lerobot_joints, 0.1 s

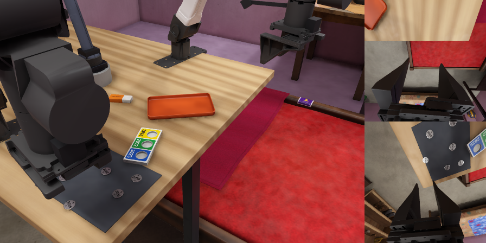R joints 1 27 73 82 89 0, 401 -292 113, -3 2 -100, 0 100 2, 35. L joints 1 28 74 80 88 0, 402 284 107, -3 -4 -100, 3 100 -4, 72. Camera 754 -385 421, -58 57 -58, 71 70 -2
{"right_j1.pos": 0.6, "right_j2.pos": 27.2, "right_j3.pos": 73.0, "right_j4.pos": 81.6, "right_j5.pos": 88.6, "right_j6.pos": 0.4, "right_grip.pos": 47, "left_j1.pos": 1.5, "left_j2.pos": 27.6, "left_j3.pos": 73.9, "left_j4.pos": 80.4, "left_j5.pos": 87.7, "left_j6.pos": -0.2, "left_grip.pos": 96}

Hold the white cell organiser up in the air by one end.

{"right_j1.pos": 2.5, "right_j2.pos": 25.0, "right_j3.pos": 77.9, "right_j4.pos": 76.2, "right_j5.pos": 88.6, "right_j6.pos": 0.4, "right_grip.pos": 47, "left_j1.pos": 6.7, "left_j2.pos": 25.4, "left_j3.pos": 78.9, "left_j4.pos": 73.4, "left_j5.pos": 87.5, "left_j6.pos": -0.3, "left_grip.pos": 96}
